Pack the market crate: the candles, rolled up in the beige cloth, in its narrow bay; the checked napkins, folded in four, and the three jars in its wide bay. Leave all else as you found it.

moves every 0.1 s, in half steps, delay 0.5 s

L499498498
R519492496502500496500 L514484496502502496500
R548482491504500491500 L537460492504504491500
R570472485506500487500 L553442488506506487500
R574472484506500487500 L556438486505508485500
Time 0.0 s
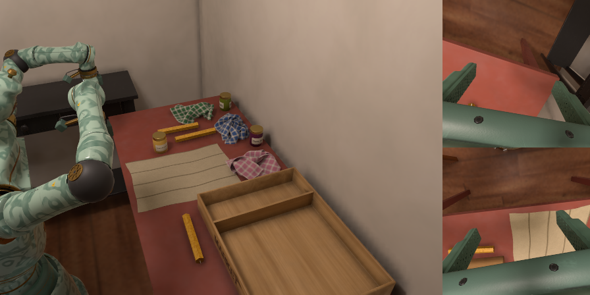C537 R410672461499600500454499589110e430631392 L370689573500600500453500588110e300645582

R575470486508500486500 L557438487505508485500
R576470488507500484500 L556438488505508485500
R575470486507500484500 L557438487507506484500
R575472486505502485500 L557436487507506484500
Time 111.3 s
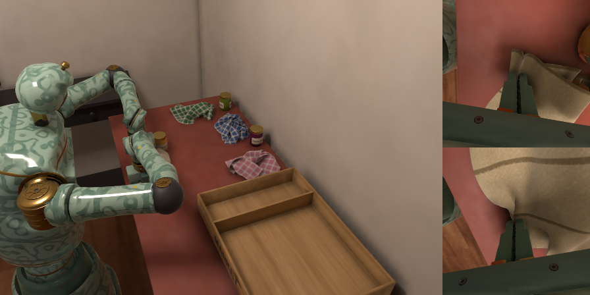C537 R434726481500600500593500536002e464665415 L423727522500600500593500536002e392664587

R497448490 L487448494
R498456492 L493456495
R498458492 L495458496e496478498
R503456494 L499456498
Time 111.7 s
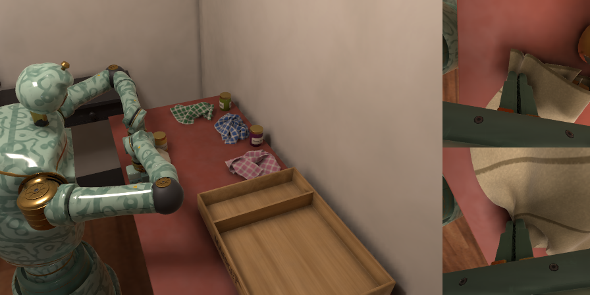C537 R434723480500600500593500536002e464661414 L422724522500600500593500536002e391660587

R511456496 L505456501
R515456498 L511454503
R516456500 L513456502
R523460503 L516460504
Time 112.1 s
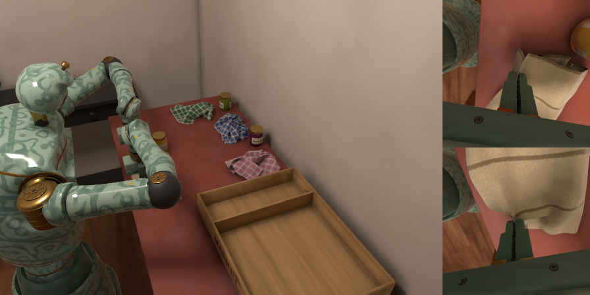C537 R434714479500600500593500536002e463657412 L420714521500600500593500536002e390654586

R530466503 L523466507
R535470505 L529470511
R537472504 L532472511
R541478506 L536478514
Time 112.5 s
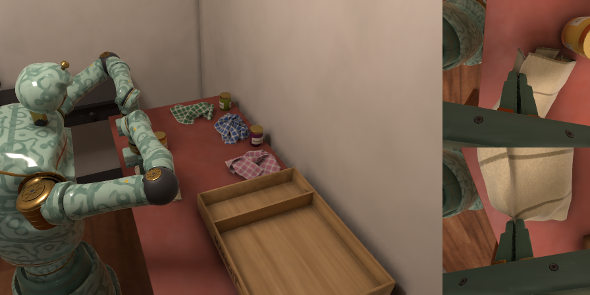C537 R436705478500600500593500536002e462651410 L421705521500600500593500536002e389649586

R548484511 L541484515
R552486514 L547488517
R554488513 L550488517
R557494515 L554494522
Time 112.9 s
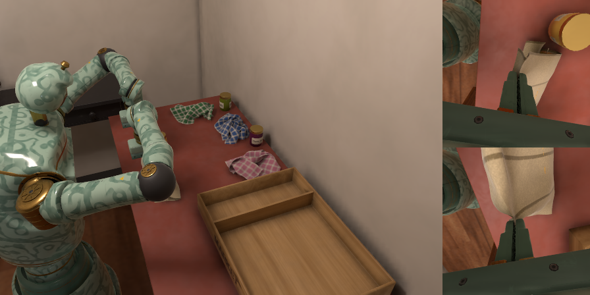C537 R442696479500600500593500536002e460646408 L426697523500600500593500536002e389644584

R564500518 L561500525
R570506521 L567506528
R570508521 L567508528
R565518520499500498500 L565518527
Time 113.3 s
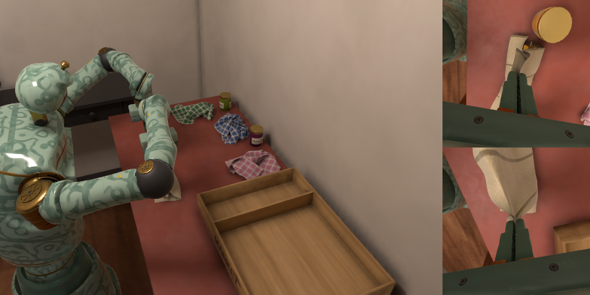C537 R452693481499600500593500536002e460643409 L435694526499600499593501536002e391644582

R561530522 L562530526
R561538522 L560538527
R561540522 L559540526
R552542518 L553544523
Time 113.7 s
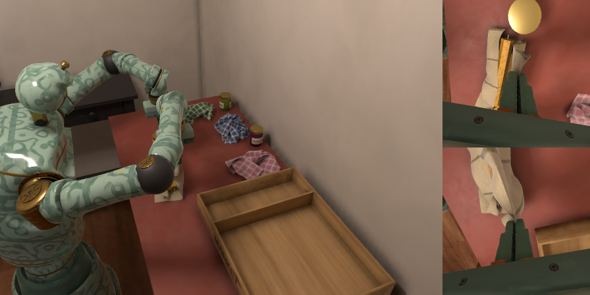C537 R466693485499600501593501536002e460644413 L448694530499600499593501536002e396647578

R544548516 L543548519
R540552513 L539550519
R538554513499500498500 L538552517
R532552511 L531550514
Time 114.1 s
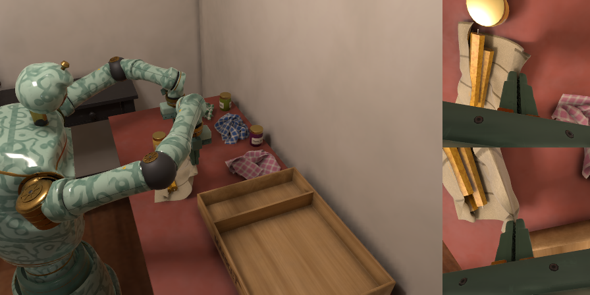C537 R477698489499600500593501536002e461646419 L460699535499600499593501536002e401652575

R526548508 L523548512
R523546507 L520546511
R519542505 L520542511
R514528504499500498500 L512528509
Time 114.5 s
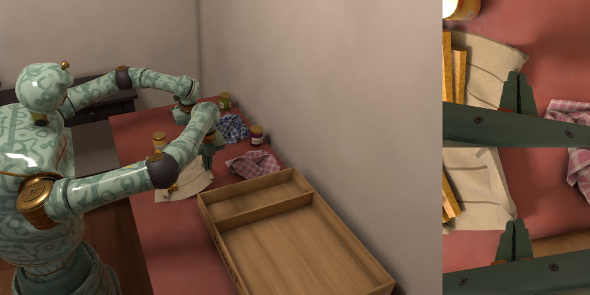C537 R488709493499600501593500536002e461654427 L471710539499600499593501536002e407661570

hold
hold
R498500497 L498498501502500499500
hold
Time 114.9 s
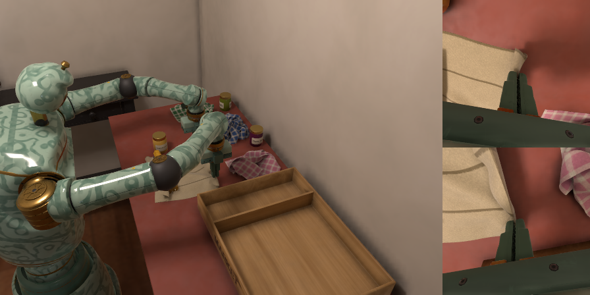C537 R494719496499600501593500536002e461660431 L476720541499600499593501536002e409667567

hold
hold
hold
hold
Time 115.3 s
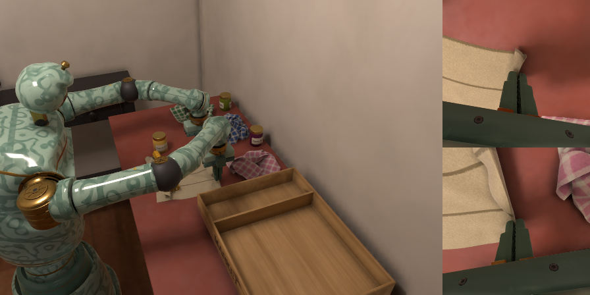C537 R495721496500600500593500536002e461661432 L477722541500600500593500536002e410668566

R501508497 L498508501
R502516499 L498518501
R502522499 L499522503
R500522500 L498520504
R499514498 L497512502
hold
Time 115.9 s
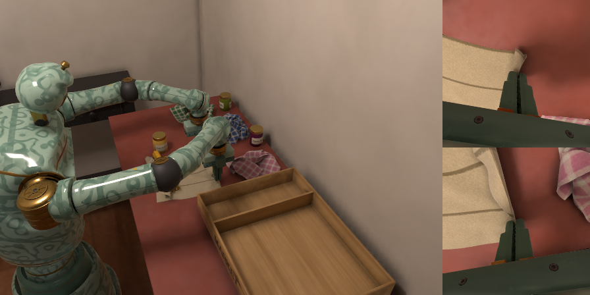C537 R495721496500600500593500536002e461661432 L478722541500600500594500535002e410668566

hold
hold
R503502498499500498540 L502500503502500499540
R507500500 L505500504
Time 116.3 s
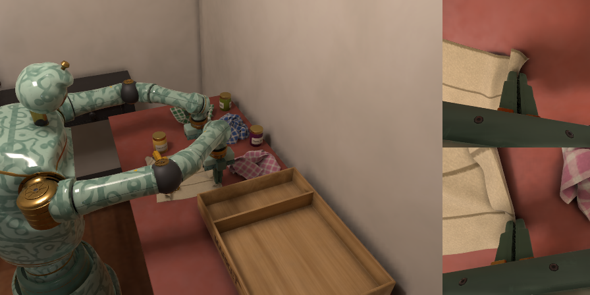C537 R495725496500600500593500536002e461663432 L477726541500600500593500536002e410670566

R506500503 L506500503
R505498504 L508498502500500500500
R506498503 L509498504
R508496502 L509496504
R508488502 L508488502
R507478505 L508476502
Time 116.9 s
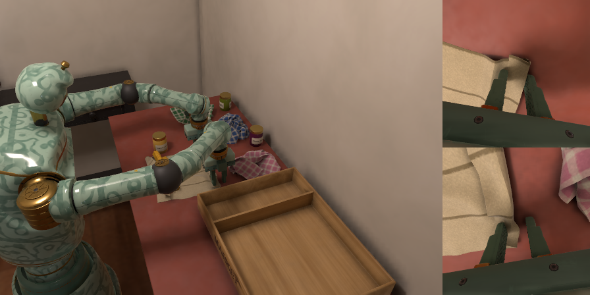C537 R497726496500600500593500536042e461664433 L478726542500600500593500535042e410671566

R507470505 L506470503
R509470504500500500500 L507470505
R508470502 L508472502
R506472503 L508472502
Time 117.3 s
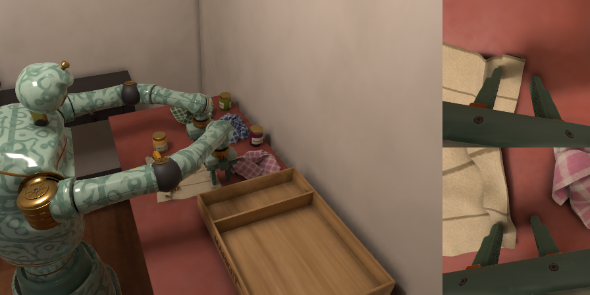C537 R498725497500600500593500536042e461664435 L480726543500600500593500535042e411671564

R504480502 L505480501
hold
hold
hold
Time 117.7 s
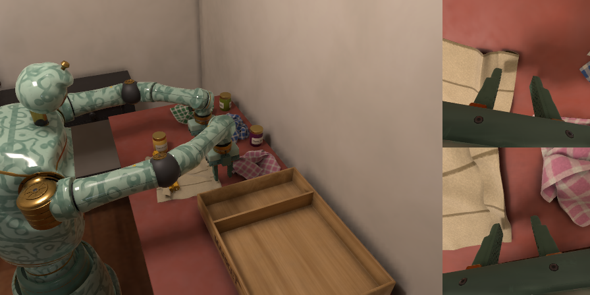C537 R500720498500600500593500536042e459661438 L482721544500600500593500536042e412668562

R480482482 L478482483
R461464465 L459466466
R450454455e516468421 L448456459
R449456456e510476427 L447458457
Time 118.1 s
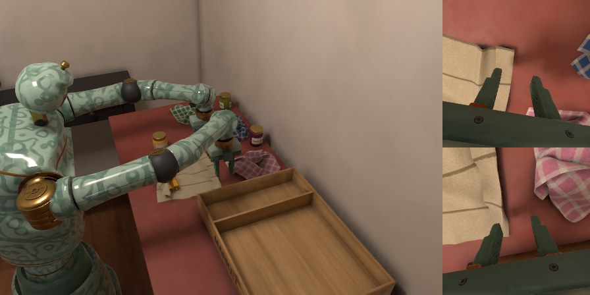C537 R501717498500600500593500536042e459659439 L483717544500600500593500536042e413666560

R449456456 L448460459
R449458456 L448462459
R443472454 L444474456499498503500
R440490456 L440492454
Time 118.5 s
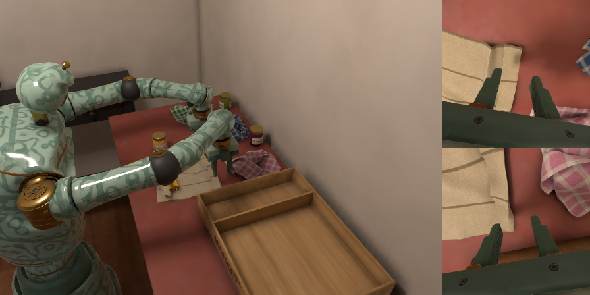C537 R496712494501600500593499536042e461655428 L478713540501600500593499535042e410663566

R437498456 L440502454499496503500
R437498456 L440502454
R437498456 L439500455500496500500
R437498456 L438502453498496501500
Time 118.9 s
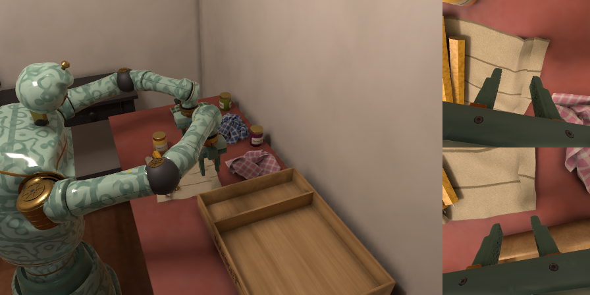C537 R487705486501600500593499536042e462651418 L469706532501600500593499536042e407658569

R437498456501500502500 L438502453498496501500
R441498458 L444502456499496503500
R461500472 L462500471
hold
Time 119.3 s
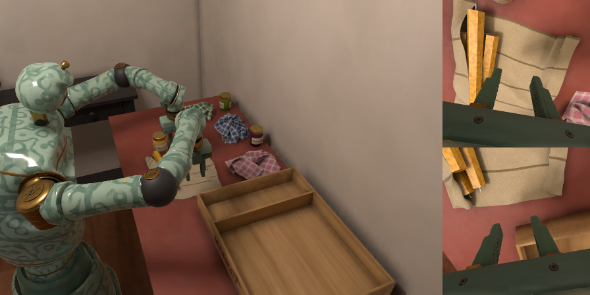C537 R475704477501600500593499536042e461650406 L457706523500600500593499537042e404655572

R497500499
L500500500500500500500
hold
hold
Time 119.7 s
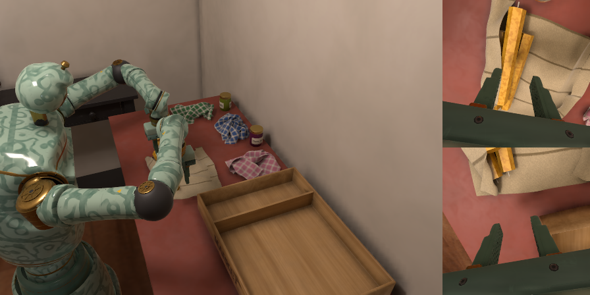C537 R461703468501600501593499536042e460650395 L444706513500600500591500540042e403651572

hold
R496508509500500500493 L482490524495500499500
R495516519 L463482547491500496500
R495520526500500500493 L453478562490500494500
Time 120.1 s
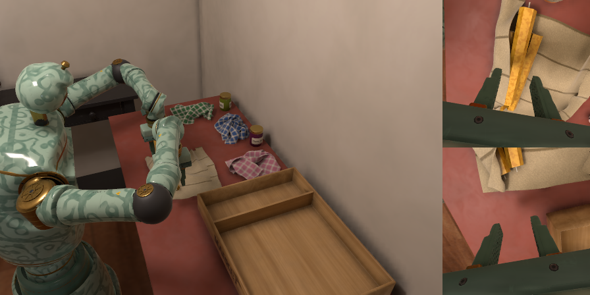C537 R461704467500600500593500536042e460650395 L444706513500600500591500541042e403651572

R495520526 L453478562490500494500
R497520523500500500493 L456478560488500495500
R495520524 L455478561488500495500
R496520525500500500493 L453478562491500496500
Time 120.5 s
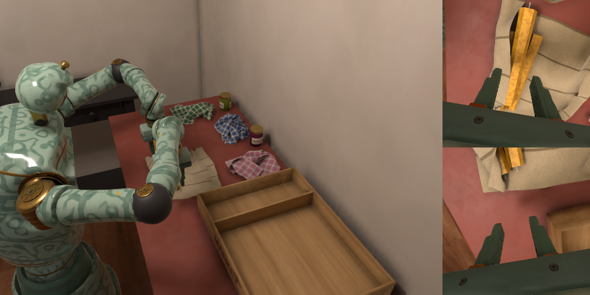C537 R461704468500600500593500536035e460651395 L443706514500600499591500540042e402652574

R495520524 L454478560488500495500
R496518514502500499495 L456484560483500494500
R497518506 L456492560478498490500
R498516504500500500497 L456496560474498487500
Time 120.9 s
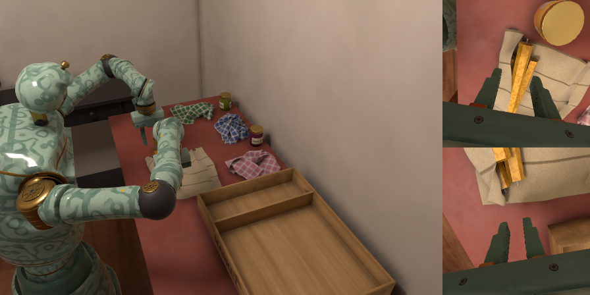C537 R460708473500600500593500536021e461653400 L433701526505599491591499541042e387653588

R498516504 L458498559474498487500
R498516504 L458498559472498488500
R497518502 L458496559472498488500
R497516502 L456494560474498487500
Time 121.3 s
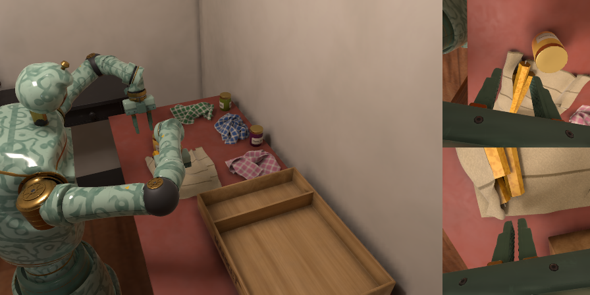C537 R459713477500600500593500536008e463656405 L423697541510597479591500541042e362659601

R499514503 L461494555477498488500
R499510503 L475496536484498493500
hold
hold
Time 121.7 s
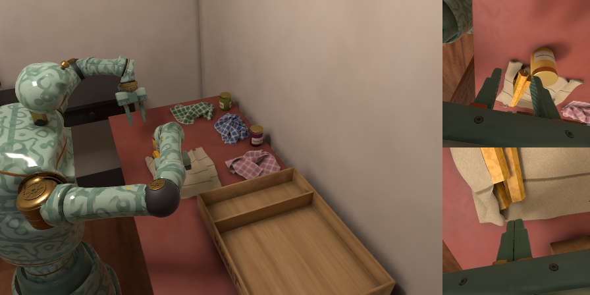C537 R459717478500600500593500536000e463658406 L415697553519590460591500542042e338666603

L499500498
R499500498
R499508498
R499520498
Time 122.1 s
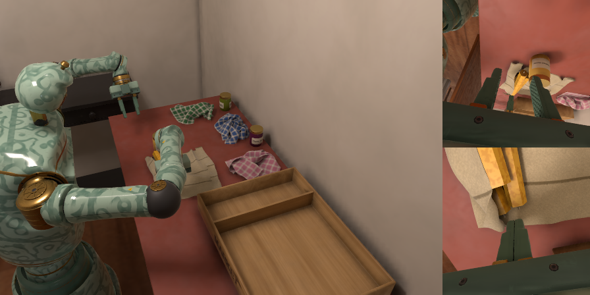C537 R459720479500600500593500536000e463659407 L408696563525582448590500544042e325667602

R499526498
R497524499
R484514496
R469504490
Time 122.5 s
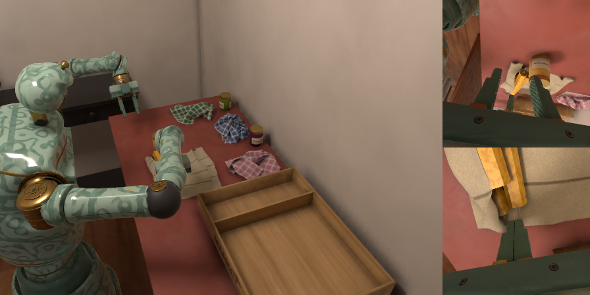C537 R459720479500600500593500536000e463659407 L408696563525582449590500544042e325667602

R461498486
R461500486
R461500486
R462500487
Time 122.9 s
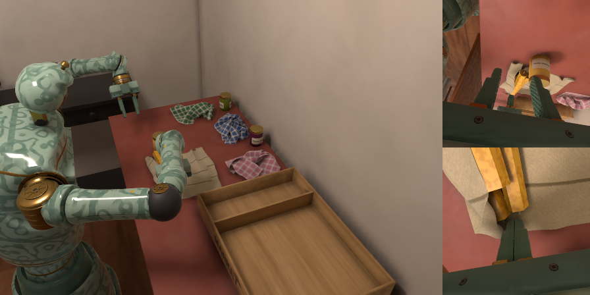C537 R459725479500600500593500536000e464663407 L408696563525582449590500544042e325667602

R461498488
R458500492500500500500
R458500492
R458500492
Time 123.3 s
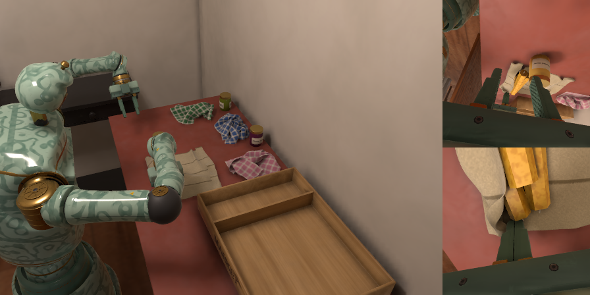C537 R451725476500600500593500536000e463663405 L408696563525582449590500544042e325667602

R458498492
R460498495
R467498510
R475500524
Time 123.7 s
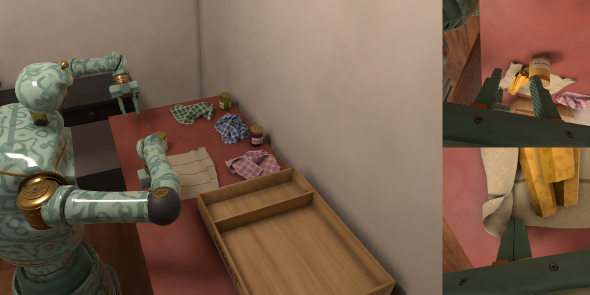C537 R444725474500600500593500536000e464663405 L408696563525582449590500544042e325667602

R480500533
R481500532
R486498520
R495498507
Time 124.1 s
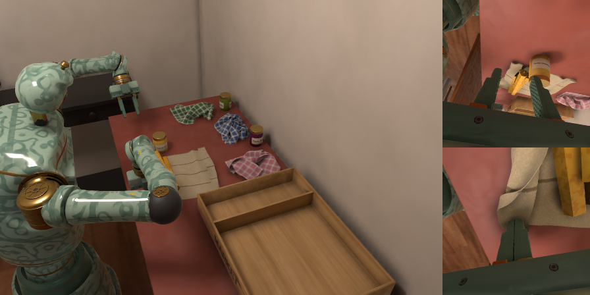C537 R435725473500600500593500536000e464664408 L408696563525582449590500544042e325667602

hold
hold
R499484491
R500468484
